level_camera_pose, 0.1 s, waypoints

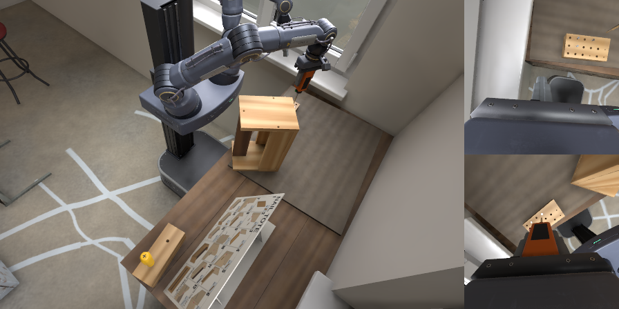R 364 709 831, 0 100 0, -92 0 -38, 42. L 334 756 1080, 28 94 -19, -54 -1 -84, 0. Base. Camera 970, 8 84 53, 100 -9 0
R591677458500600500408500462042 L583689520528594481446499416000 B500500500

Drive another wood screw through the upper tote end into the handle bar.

R591677458500600500408500462032 L584689520528594482446500416000 B500501500
